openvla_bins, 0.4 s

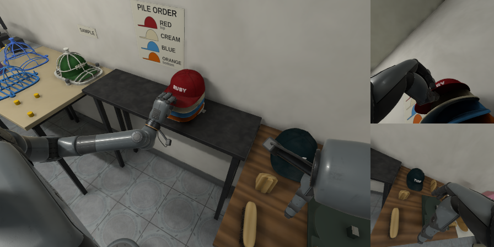R 246 142 392, -2 71 70, 81 -40 43, 96, tips 17 -13 122, 29 106 123, 6 107 125, -18 107 121. L -46 -107 850, 48 -54 69, -9 75 65, 0, tips 14 -24 125, 23 -37 108, 6 -38 106, -12 -36 103. Base. Camera 656, 1 -71 -70

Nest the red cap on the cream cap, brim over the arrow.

128 128 128 128 128 128 255 128 128 128 128 128 128 128 128 128 128 128 128 128 128 128 128 128 128 45 127 127 127 128 126 130 128 127 130 129 127 130 128 128 128
